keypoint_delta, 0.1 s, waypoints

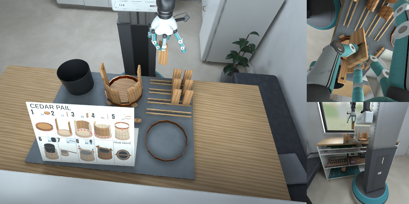R 51 548 672, 1 100 0, -55 0 -83, 8, tips 0 -13 146, 90 -30 145, 7 9 146, -6 9 146, -94 -31 143. Base. Camera 1704, 1 83 56, 100 -2 0

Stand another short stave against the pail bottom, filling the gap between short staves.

R421480401503500475494500527t500512493i499501500m495492494r506491494l504501502 B500500500
